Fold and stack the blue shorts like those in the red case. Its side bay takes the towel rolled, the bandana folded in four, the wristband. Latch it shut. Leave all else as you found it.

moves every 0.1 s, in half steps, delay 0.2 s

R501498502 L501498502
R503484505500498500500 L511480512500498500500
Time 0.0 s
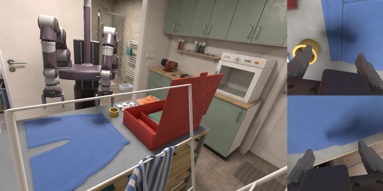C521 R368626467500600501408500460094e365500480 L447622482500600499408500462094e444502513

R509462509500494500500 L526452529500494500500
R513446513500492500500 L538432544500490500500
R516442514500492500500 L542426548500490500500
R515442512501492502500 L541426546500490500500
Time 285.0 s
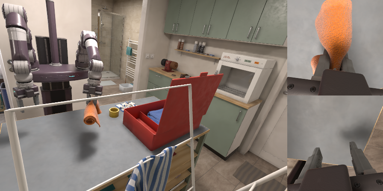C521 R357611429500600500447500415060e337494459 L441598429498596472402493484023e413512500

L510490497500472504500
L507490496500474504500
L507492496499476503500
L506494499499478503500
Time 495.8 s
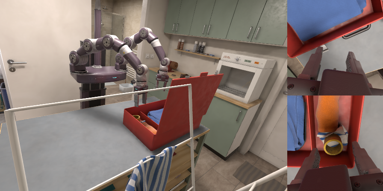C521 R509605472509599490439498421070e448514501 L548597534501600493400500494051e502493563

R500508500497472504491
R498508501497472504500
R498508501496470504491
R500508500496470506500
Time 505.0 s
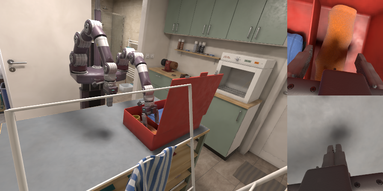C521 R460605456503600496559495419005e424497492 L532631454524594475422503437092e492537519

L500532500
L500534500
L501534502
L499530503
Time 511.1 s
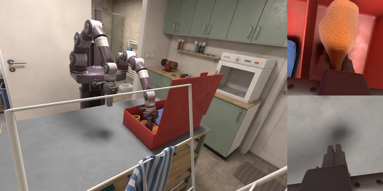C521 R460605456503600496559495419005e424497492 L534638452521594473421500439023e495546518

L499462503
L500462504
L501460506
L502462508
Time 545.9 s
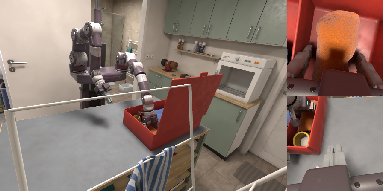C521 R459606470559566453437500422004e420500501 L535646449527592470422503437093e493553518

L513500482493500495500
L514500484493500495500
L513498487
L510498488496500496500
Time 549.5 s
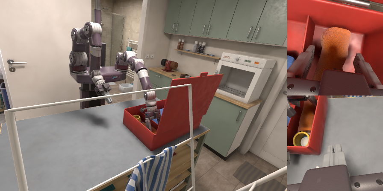C521 R459606470559566453437500422004e420500501 L538633444528589464421500438085e494547518

L479462529507500505500
L476464532507500505500
L474462533508500507500
L475464535508500507500
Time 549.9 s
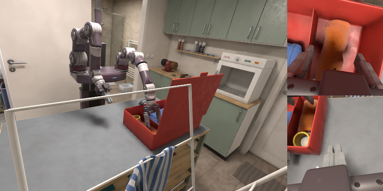C521 R459606470559566453437500422004e420500501 L534625450525591468421500438088e493536520

L475464535508500507500
L476466537510500506500
L478464536511500508500
L478466536509500509500
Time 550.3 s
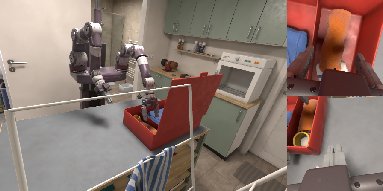C521 R459606470559566453437500422004e420500501 L529618457521594473421500438088e491525523

L478468536508500507500
L479468538510500506500
L476470537510500506500
L478472536508500507500
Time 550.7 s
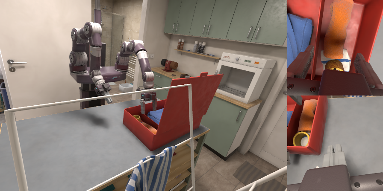C521 R459606470559566453437500422004e420500501 L524611464516596479421500438088e489516526

L480474535508500507500
L483474533508500507500
L482476531508500507503
L484480530507500505500
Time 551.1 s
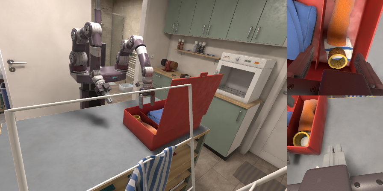C521 R459606470559566453437500422004e420500501 L520606472512598485421500438088e488509530

L485482528506500504500
L485482528506500504500
L488484524504500504500
L492490515
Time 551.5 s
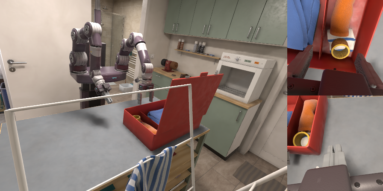C521 R459606470559566453437500422004e420500501 L517601478508599490421500438091e486505534

hold
hold
hold
hold
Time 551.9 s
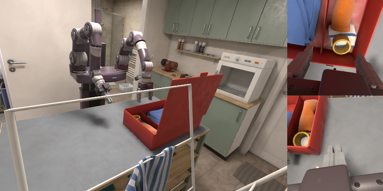C521 R459606470559566453437500422004e420500501 L516600480507599491421500438091e486502535

hold
R499500503 L499496503
L499492503
Re511502490 L499486503e501488497
Re515500486 L498480501e502480495
R498500501e517500485 L498476501e502476495
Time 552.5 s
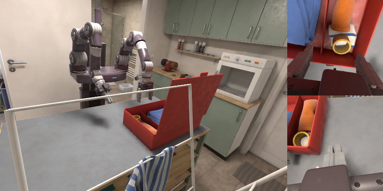C521 R459607470559566453437500422004e420500501 L516599480507599491421500438091e486502535

Re515502486 L499474503e501476497
Re518502487 L499468503e501472497
Re520502486 L499464503e501468497
Re519502484 L498460501e501464497
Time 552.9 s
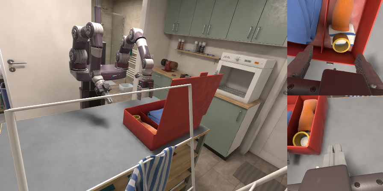C521 R459607469559566453437500422004e423500498 L516595480507599491421500438091e486497535

Re517502485 L498458501e501464497
Re516502487 L496456502e500464500
Re512502489 L497456504e499464503
Re511502490 L499462503e502468499
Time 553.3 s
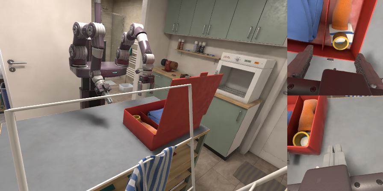C521 R459607469559565453437500422004e427500495 L516587480507599491421500438091e486489535

Re511500490 L501466502e503472496
Re511502490 L498470501e503474496
Re509502491 L498470501e501474497
Re507500492 L498470501e501474497
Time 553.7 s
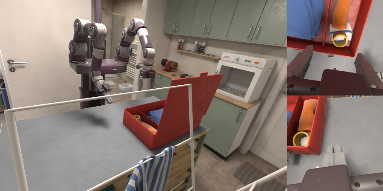C521 R459607470559566453437500422004e430500493 L516578480507599491421500438091e486481536

Re507500492 L499472503e501476497
Re505500493 L499472503e501478497
Re504500496 L499476503e501480497
Re504502496 L497478504e501482497
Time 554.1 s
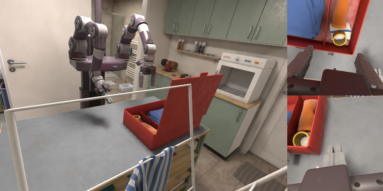C521 R459607470559566453437500422004e432500492 L516573480507599491421500438091e486475536

Re504502496 L498478501e501484497
Re504502496 L498480501e501486497
Re503500496 L499482503e501486497
Re503500496 L499484503e501486497
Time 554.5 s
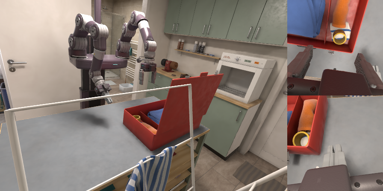C521 R459607470559566453437500422004e433501491 L516568480507599491421500438091e486471536

Re503500496 L499482503e501486497
Re503500496 L498482501e501488497
Re501500497 L498484501e501490497
Re501500497 L497488504e501490497
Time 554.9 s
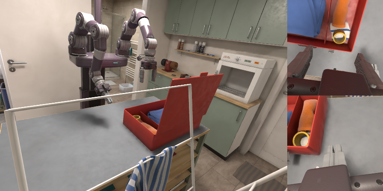C521 R459607470559566453437500422004e433501490 L516565480507599491421500438091e486467536

Re501500497 L497486504e501490497
R499496503e501500497 L499486503e501490497
Re501498497 L498486501e503492496
Re501500497 L498490501e503494496
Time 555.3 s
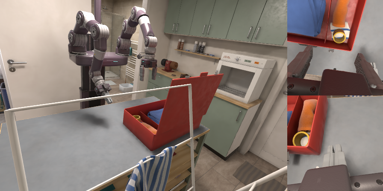C521 R459607470559566453437500422004e434501490 L516562480507599491421500438091e486464536

Re501502497 Le502496495
Re501502497 Le502496495
hold
Re499500498 Le501500497
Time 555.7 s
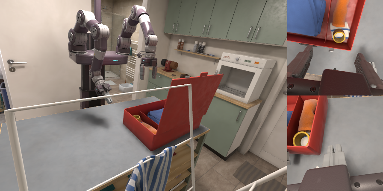C521 R459607470559566453437500422004e434501490 L516560480507599491421500438091e486463535

hold
L499496503e504494496
L504492504498504501500
L511488504496508500500
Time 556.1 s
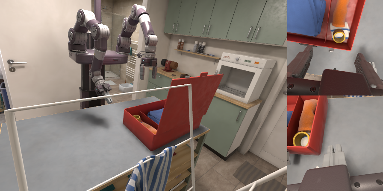C521 R459606470559566453437500422004e434501490 L516560480507599491421500438091e486462535

L515488504494510496500
L515484504496512496497
L515482504496512496500
R498498501 L517482503495514494500
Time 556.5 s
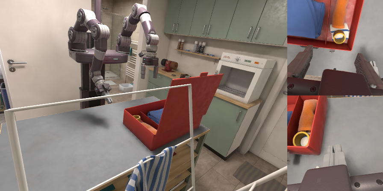C521 R459607470559566453437500422004e435501490 L518559480507599488418499442091e487460536

L519484502494514492500
L521482501496514491500
L522480500496516491500
L523480502496518491497
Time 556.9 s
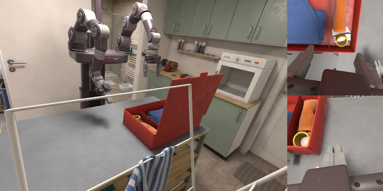C521 R459607470559566453437500422004e435501490 L522555480510598484413500451088e488458538

L523482502495518489500
L523480502495516489500
L525478501495518489500
L526480498494518487500
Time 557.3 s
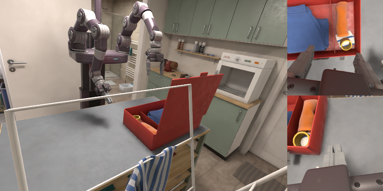C521 R459607470559566453437500422004e435501489 L527552480514597479407505462085e488456541

L526480498495518487500
L529480499495520487497
L530478498495520485500
L530478496496520484500
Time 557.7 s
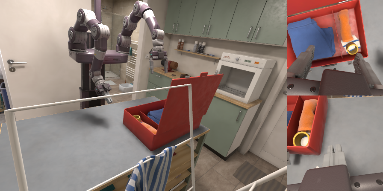C521 R459607470559566453437500422004e435501489 L533548480519594473404512475085e489455543

L528480497496520484500
L530480496496518484500
L530478496497518481500
L531478495497520481497
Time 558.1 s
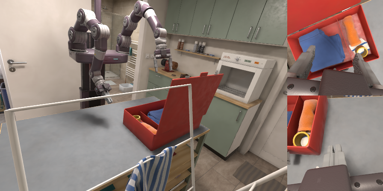C521 R459606470559566453437500422004e435501489 L540543479525591467403522489082e490454545

L531478495497520481500
L533478495499520480500
L533478495499518480500
L533478495499518480500
